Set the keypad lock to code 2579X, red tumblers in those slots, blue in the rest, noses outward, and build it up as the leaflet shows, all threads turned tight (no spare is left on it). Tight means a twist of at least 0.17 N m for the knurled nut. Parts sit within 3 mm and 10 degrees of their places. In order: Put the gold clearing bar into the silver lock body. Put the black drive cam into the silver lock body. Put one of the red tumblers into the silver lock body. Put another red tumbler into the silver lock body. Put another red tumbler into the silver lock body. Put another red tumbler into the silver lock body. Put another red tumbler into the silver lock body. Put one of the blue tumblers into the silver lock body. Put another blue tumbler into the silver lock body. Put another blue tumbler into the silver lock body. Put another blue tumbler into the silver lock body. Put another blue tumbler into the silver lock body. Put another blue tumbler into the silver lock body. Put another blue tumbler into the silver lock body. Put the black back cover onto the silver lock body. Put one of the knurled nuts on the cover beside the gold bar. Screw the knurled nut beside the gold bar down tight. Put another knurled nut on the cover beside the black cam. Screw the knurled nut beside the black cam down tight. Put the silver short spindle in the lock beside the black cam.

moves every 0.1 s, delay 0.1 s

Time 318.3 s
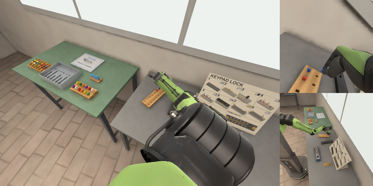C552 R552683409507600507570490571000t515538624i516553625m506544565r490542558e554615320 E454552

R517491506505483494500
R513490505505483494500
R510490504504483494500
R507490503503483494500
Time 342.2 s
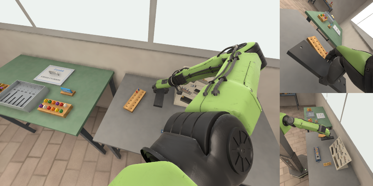C552 R537666380506597522403500525052t515511624i524578626m507578625r490542556e584562328 E454552

R490505494502515504500
R489505492502517504500
R490504492502518503500
R491503493502518503500
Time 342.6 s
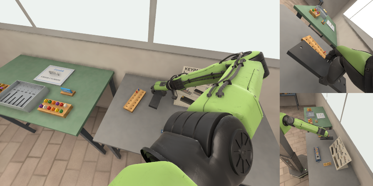C552 R533668378505597523410495543052t515511624i524578626m507578625r490542556e588568324 E454552

R492502493502519503500
R494502493501519503500
R496501492501518503500t503528495r500501500
R497501492501518502500
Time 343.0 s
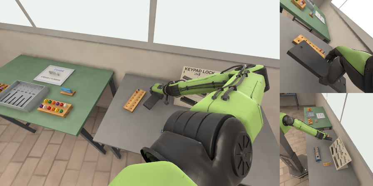C552 R530669375507597524425490566052t515511624i524578626m507578625r490542556e591576318 E454552

R498501491501518502500
R499501490500518502500
R501501489500518501500
R502501488500519500500
